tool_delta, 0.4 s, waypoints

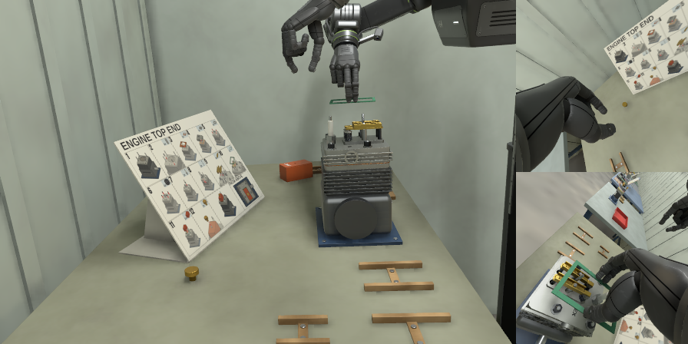R 207 135 1051, 1 100 -2, -22 -1 -97, 45, tips 12 8 104, 20 64 106, 5 66 106, -8 36 47, -18 35 43. L 76 48 828, 0 100 0, 100 0 -10, 9, tips 13 -24 104, 13 -55 105, 5 -37 62, -8 -34 56, -18 -33 50. Base. Camera 1184, -2 27 96, 100 8 0

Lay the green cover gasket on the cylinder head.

R513516518500501488486t501514499i499494499m500492498r500500500l500500500 L501500500500500500501t500499500i500500500m500500500r500500500l500500500 B500500500
